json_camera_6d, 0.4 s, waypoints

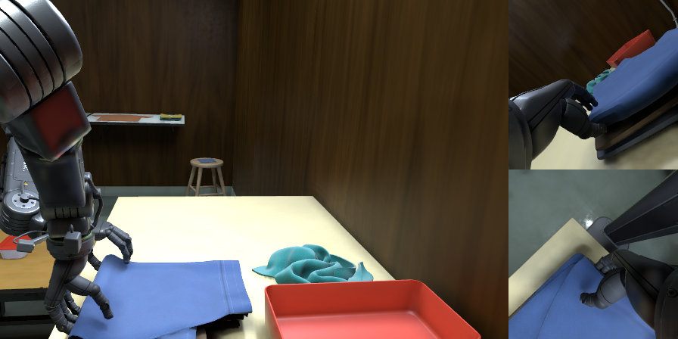R -245 234 664, 57 77 28, -80 60 1, 33, tips 13 17 104, 18 62 105, 4 62 105, -10 63 102, -23 65 92. L -277 187 863, 45 85 28, -88 48 -4, 33, tips 12 -16 105, 18 -62 105, 4 -62 105, -11 -63 102, -23 -64 92. Base. Camera 454, 4 -97 -23
{"right": {"position": [-0.245, 0.234, 0.664], "rotation": [0.164, 0.231, -0.959, -0.803, 0.595, 0.006], "gripper": 0.033, "thumb": [0.013, 0.017, 0.104], "index": [0.018, 0.062, 0.105], "middle": [0.004, 0.062, 0.105], "ring": [-0.010, 0.063, 0.102], "little": [-0.023, 0.065, 0.092]}, "left": {"position": [-0.277, 0.187, 0.863], "rotation": [0.165, 0.228, -0.960, -0.877, 0.480, -0.037], "gripper": 0.033, "thumb": [0.012, -0.016, 0.105], "index": [0.018, -0.062, 0.105], "middle": [0.004, -0.062, 0.105], "ring": [-0.011, -0.063, 0.102], "little": [-0.023, -0.064, 0.092]}, "base": [0.000, 0.000, 0.000]}

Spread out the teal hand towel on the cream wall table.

{"right": {"position": [-0.244, 0.232, 0.664], "rotation": [0.164, 0.231, -0.959, -0.803, 0.596, 0.006], "gripper": 0.040, "thumb": [0.013, 0.012, 0.104], "index": [0.017, 0.066, 0.105], "middle": [0.004, 0.067, 0.105], "ring": [-0.010, 0.067, 0.102], "little": [-0.023, 0.068, 0.092]}, "left": {"position": [-0.276, 0.186, 0.862], "rotation": [0.165, 0.228, -0.960, -0.876, 0.480, -0.037], "gripper": 0.040, "thumb": [0.012, -0.012, 0.105], "index": [0.018, -0.066, 0.105], "middle": [0.004, -0.066, 0.105], "ring": [-0.011, -0.067, 0.102], "little": [-0.023, -0.068, 0.092]}, "base": [0.000, 0.000, 0.000]}
